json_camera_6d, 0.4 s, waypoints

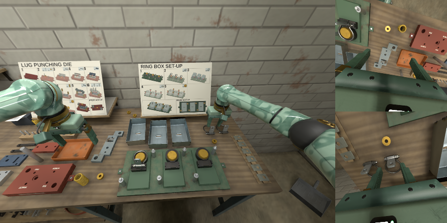R 265 74 658, 0 75 66, -100 4 -4, 50. L -338 115 435, 0 76 65, -100 4 -5, 110. Base. Camera 571, 0 -76 -65
{"right": {"position": [0.265, 0.074, 0.658], "rotation": [0.057, 0.661, -0.748, -0.998, 0.040, -0.041], "gripper": 0.050}, "left": {"position": [-0.338, 0.115, 0.435], "rotation": [0.067, 0.649, -0.758, -0.998, 0.045, -0.049], "gripper": 0.110}, "base": [0.000, 0.000, 0.000]}

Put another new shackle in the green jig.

{"right": {"position": [0.265, 0.097, 0.675], "rotation": [0.058, 0.659, -0.750, -0.998, 0.039, -0.044], "gripper": 0.050}, "left": {"position": [-0.338, 0.115, 0.435], "rotation": [0.067, 0.649, -0.758, -0.998, 0.045, -0.050], "gripper": 0.110}, "base": [0.000, 0.000, 0.000]}
